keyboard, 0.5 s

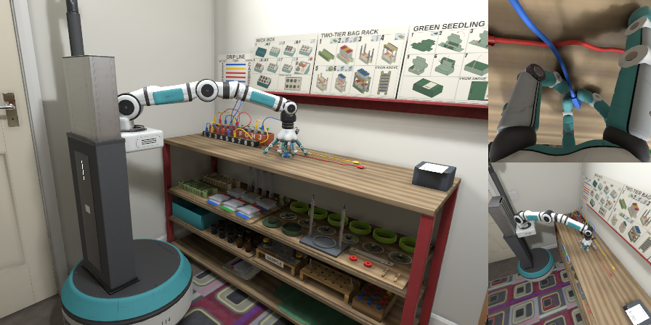R 223 395 1543, 0 100 3, -5 3 -100, 19, tips 0 -14 128, 108 -35 133, 14 14 131, -13 13 130, -108 -35 133. Base. Camera 1173, 1 27 96, 100 -2 0

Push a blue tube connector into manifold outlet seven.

> s1 z4 thumb 0 -10 8 index 4 -1 -3 middle 4 6 6 ring -5 6 7 little -5 -2 -4
